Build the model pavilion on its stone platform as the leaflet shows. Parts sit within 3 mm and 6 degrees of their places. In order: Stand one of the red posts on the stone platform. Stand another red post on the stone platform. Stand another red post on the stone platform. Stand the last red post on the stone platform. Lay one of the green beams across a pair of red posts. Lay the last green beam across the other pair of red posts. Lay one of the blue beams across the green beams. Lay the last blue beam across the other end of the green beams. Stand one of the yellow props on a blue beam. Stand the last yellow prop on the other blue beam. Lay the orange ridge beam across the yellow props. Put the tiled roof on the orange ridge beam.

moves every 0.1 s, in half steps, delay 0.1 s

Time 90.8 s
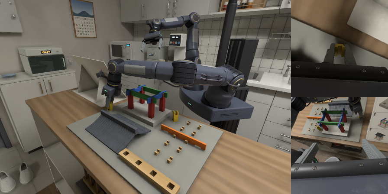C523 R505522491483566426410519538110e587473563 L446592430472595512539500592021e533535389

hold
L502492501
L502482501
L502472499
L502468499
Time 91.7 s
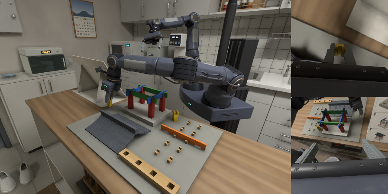C523 R505522491483566426410519538110e587473563 L446586430472595512539499592021e534532389

L505482488500502500500
L508462475500504500500
L518442466500506500500
L528430464500510500500
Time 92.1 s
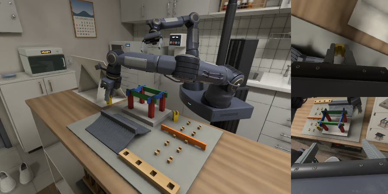C523 R505522491483565426410519538110e587473563 L448578425472595513541500591021e536529387

L539422467500512500500
L550420470500512500500e535470468
L560420478500514500500e543466466
L567426487499514498500e544462472
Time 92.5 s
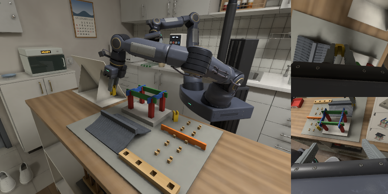C523 R505522491483565426410519538110e587473563 L458561419473595516550500587021e545521380

L572432500499514498500
L577440511500514500500
L581456526500516500500
L581476541500516500500
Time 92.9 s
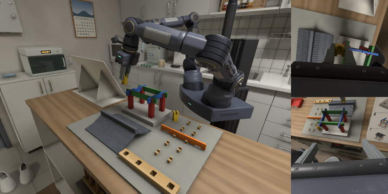C523 R505522491483566426410519538110e587473563 L475548421475595518560500580021e556513374

L562510554500514500500
L540536558501510498500
L517544541501506498500
L506538523
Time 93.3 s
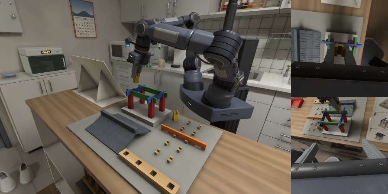C523 R505522491483566426410519538110e587473563 L484554432477595520566500575021e558512373

L503522510500502500500
hold
hold
hold
L502504499
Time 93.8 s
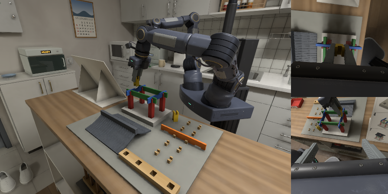C523 R505522491483566426410519538110e587473563 L484557433478595520566500575021e557513372

L502508501e497510497
L502512501e497512495
L502514499e497510497
L502516499
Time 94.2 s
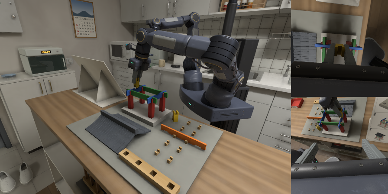C523 R505522491483566426410519538110e587473563 L484560433478595520566500575021e557515372

L502516499
L502516499
L502514501
L502508501
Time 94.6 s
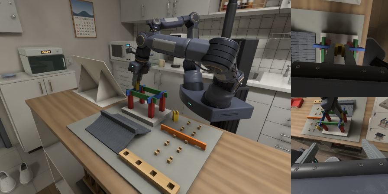C523 R505522491483566426410519538110e587473563 L484563433478595520566500575021e557516371

hold
hold
L502500499500500500516
hold
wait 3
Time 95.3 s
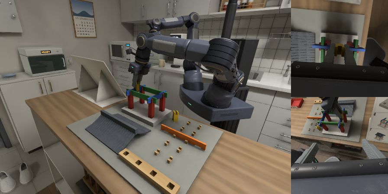C523 R505522491483566426410519538110e587473563 L484564433478595520566500575026e557517371

hold
L504484499
L509460496
L516438490500502500509
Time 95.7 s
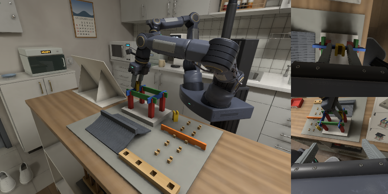C523 R505522491483566426410519538110e587473563 L484563433478595520566500575037e557516371

L521424484500504500500
L536438472504510501500
L556472454507520504500e558512454
L569504441509528504500
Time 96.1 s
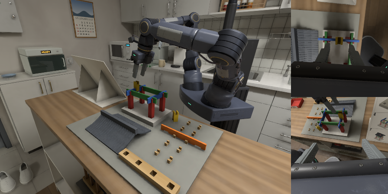C523 R505522491483565426410519538110e587473563 L490548428478595524571499571046e567512367

L575522439509532504500
L576530441509532504500
L572534444509530504500
L572538444509530504500
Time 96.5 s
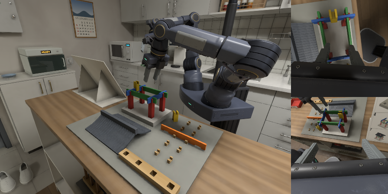C523 R505522491483566426410519538110e587473563 L504552416481592533584498555046e580519357

L573540446509532504500
L571544448509532504500
L572548450509532504500
L567548456509530504500e558574485
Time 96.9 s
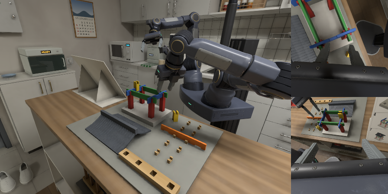C523 R505522491483566426410519538110e587473563 L522563402487588545595498531046e600537348

L561550464509528504500
L548550477507522502500
L530542494502514501500
L514530505500508500500
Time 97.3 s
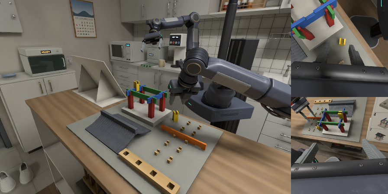C523 R505522491483566426410519538110e587473563 L533574395494585552599500513046e609550347

hold
L501500504
L501498504500500500500
hold
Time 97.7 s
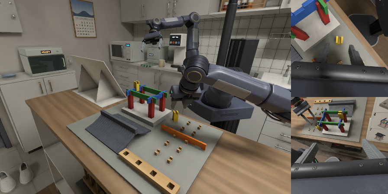C523 R505522491483566426410519538110e587473563 L534576396495585553599500510046e609551347

L502504506
L501516510
L501530518
L500540525
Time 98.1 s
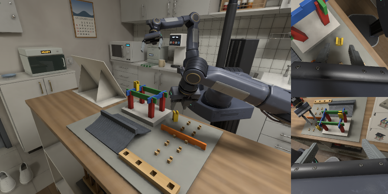C523 R505522491483566426410519538110e587473563 L534580398495585553599499510046e609553347

L498542525
L498540523e494530502
L499532521
L502526516
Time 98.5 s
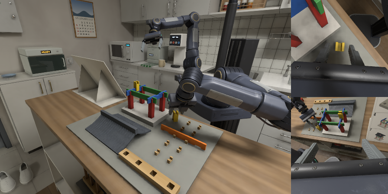C523 R505522491483566426410519538110e587473563 L533588403495585553600499510046e608557347

L503516512
hold
hold
L500498500500500500460
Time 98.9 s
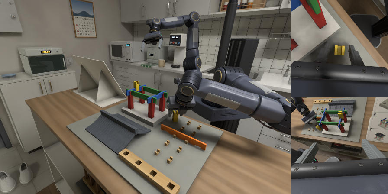C523 R505522491483566426410519538110e587472563 L533591404495585553599500510046e608560347

L501498502500500500460
L502498501500500500460
hold
L502500501500500500460
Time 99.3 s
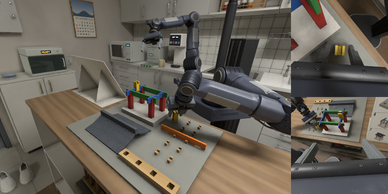C523 R505522491483566426410519538110e587472563 L533591404495585553599499510029e608559347

L502500501500500500471
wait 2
L502498501
L502488501
L501476502
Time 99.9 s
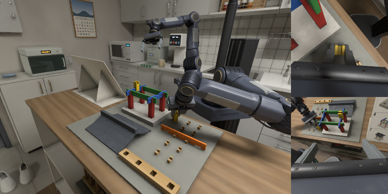C523 R505522491483566426410519538110e587473563 L533591404495585553599499510021e608559347

L501470502
L502468501
L502480501
hold
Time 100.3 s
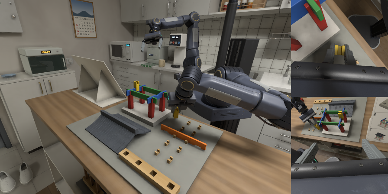C523 R505522491483566426410519538110e587472563 L533586404495585553599499510021e607556347

L501498502
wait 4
L503498503
hold
hold
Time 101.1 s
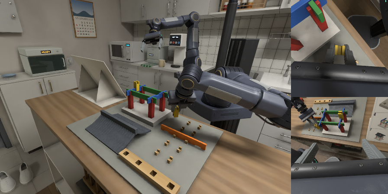C523 R505522491483566426410519538110e587472563 L533585404495585553599499510021e607555347

hold
L501476502500494500500
L497450503500486500500
Re500502500 L487428505500478500500e498458501
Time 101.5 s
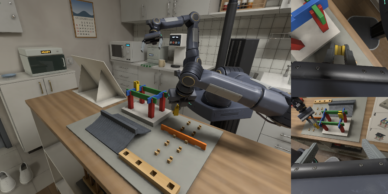C523 R505522491483566426410519538110e587473563 L533581405494585553599499514021e607554347

L479416507500470500500e492448502
L472412511500466500500
L466414513501466502500
L460418512501464502500
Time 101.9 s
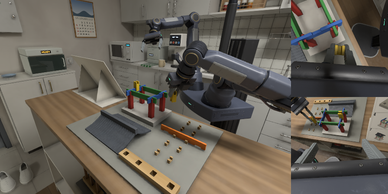C523 R505522491483566426410519538110e587473563 L526561406480585549592499539021e605538348

L456426514500464500500
L452438515500466500500
L450454515501466502500
L454488514501466502500
